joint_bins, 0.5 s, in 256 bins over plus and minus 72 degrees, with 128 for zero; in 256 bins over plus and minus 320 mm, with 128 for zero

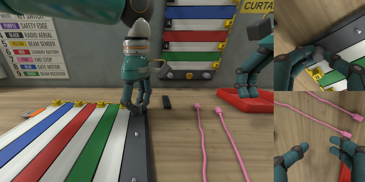R joints 74 80 -55 126 -86 91 -118, 372 -257 965, 0 0 -100, 100 3 0, 40, tips 0 -30 146, 12 28 147, -12 28 147. L joints 93 33 -76 93 -94 84 -137, 445 -1 894, 0 -1 -100, -81 59 -1, 13, tips 0 16 144, 12 -15 146, -12 -14 146. Torso joints 470. Base. Head 0 24. Camera 200 0 1055, 91 0 -40, 0 -100 0

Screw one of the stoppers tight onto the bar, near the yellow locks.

128 128 128 128 128 128 128 82 128 128 128 128 128 128 128 128 128 128 128 128 128 129 127 102 0 128 128 128 128 128 128 128 128 128 128 128 128 128 128 128
